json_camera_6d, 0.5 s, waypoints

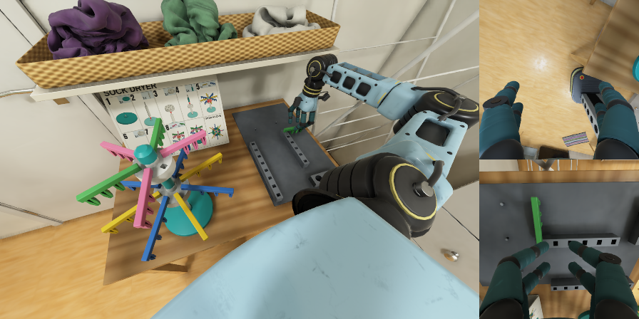R 241 -150 669, -6 62 78, 30 76 -58, 28, tips 18 -22 131, 19 22 131, -19 22 131, -19 -22 131. L -484 251 232, 0 59 81, 79 -50 36, 112, tips 19 66 131, 19 -66 131, -19 -66 131, -19 66 131. Base. Head -38 54. Camera 572, 0 -59 -81
{"right": {"position": [0.241, -0.150, 0.669], "rotation": [0.951, -0.197, 0.237, 0.302, 0.756, -0.581], "gripper": 0.028, "thumb": [0.018, -0.022, 0.131], "index": [0.019, 0.022, 0.131], "middle": [-0.019, 0.022, 0.131], "ring": [-0.019, -0.022, 0.131]}, "left": {"position": [-0.484, 0.251, 0.232], "rotation": [-0.616, -0.637, 0.463, 0.788, -0.499, 0.360], "gripper": 0.112, "thumb": [0.019, 0.066, 0.131], "index": [0.019, -0.066, 0.131], "middle": [-0.019, -0.066, 0.131], "ring": [-0.019, 0.066, 0.131]}, "base": [0.000, 0.000, 0.000], "head": [-0.663, 0.943]}

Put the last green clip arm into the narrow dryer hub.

{"right": {"position": [0.256, -0.157, 0.740], "rotation": [0.951, -0.203, 0.232, 0.302, 0.770, -0.562], "gripper": 0.028, "thumb": [0.018, -0.022, 0.131], "index": [0.019, 0.023, 0.131], "middle": [-0.019, 0.024, 0.131], "ring": [-0.019, -0.023, 0.131]}, "left": {"position": [-0.485, 0.252, 0.231], "rotation": [-0.616, -0.637, 0.463, 0.788, -0.500, 0.360], "gripper": 0.112, "thumb": [0.019, 0.066, 0.131], "index": [0.019, -0.066, 0.131], "middle": [-0.019, -0.066, 0.131], "ring": [-0.019, 0.066, 0.131]}, "base": [0.000, 0.000, 0.000], "head": [-0.662, 0.943]}
